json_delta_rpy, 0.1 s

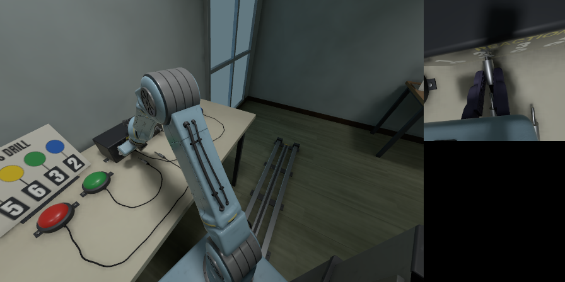R 647 25 49, 59 17 -79, 28 -96 1, 13. Base. Camera 1 127 558, 56 -51 -65, -68 -73 0

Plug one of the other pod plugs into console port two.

{"arm": {"position": {"x": 3.3, "y": 1.1, "z": 0.1}, "grip": 0.00}}
